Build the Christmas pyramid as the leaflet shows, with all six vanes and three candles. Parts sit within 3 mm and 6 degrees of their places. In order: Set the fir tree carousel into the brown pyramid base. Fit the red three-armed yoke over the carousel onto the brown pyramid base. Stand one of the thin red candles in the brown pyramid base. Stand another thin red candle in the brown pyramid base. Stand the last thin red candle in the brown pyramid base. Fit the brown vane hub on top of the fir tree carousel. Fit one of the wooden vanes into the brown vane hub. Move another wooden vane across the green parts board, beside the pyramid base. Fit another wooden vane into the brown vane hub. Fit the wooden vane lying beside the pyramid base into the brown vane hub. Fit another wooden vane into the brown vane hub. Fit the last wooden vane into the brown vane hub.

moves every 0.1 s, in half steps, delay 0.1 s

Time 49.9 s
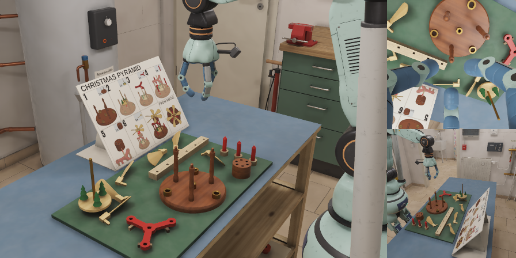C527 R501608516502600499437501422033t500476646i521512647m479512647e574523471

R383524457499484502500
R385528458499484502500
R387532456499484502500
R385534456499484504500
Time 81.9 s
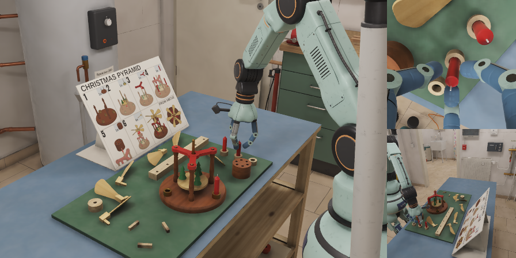C527 R539671562494599491554510583023t500481646i517509646m484510646e565545512

Rt500504500i496498500m504498500
Rt500504500i497498500m504497500
Rt500504500i497498500m504497500
Rt500504500i496498500m504497500
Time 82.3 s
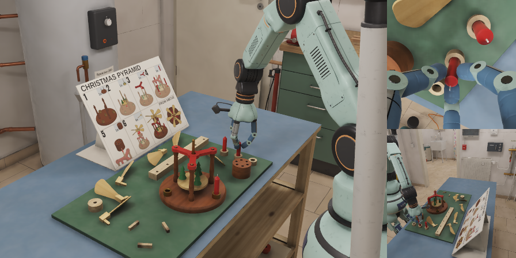C527 R539671562494599491554510583013t500486646i513508646m488507647e565545512

Rt500502499i497498499m503498498
Rt500506496i491495495m509495494
Rt500511493i486492490m515492490
Rt500512493i485491490m516491490
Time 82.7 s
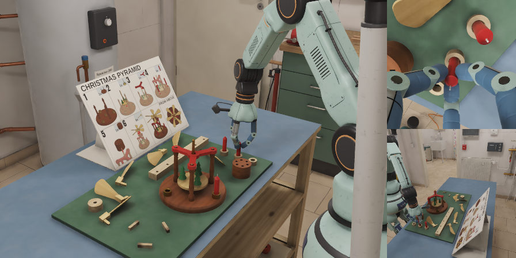C527 R539671562494599491554510583009t500487646i512507646m490506646e565545512

Rt500511494m515492491
hold
hold
R500486500
R500474500
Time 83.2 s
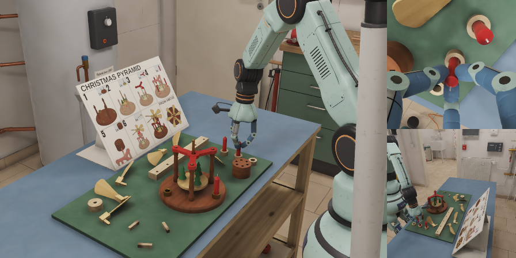C527 R539671562495599491554510583008t500488645i511506646m490506646e565545512

R500470500
R500474500
R500482500
hold
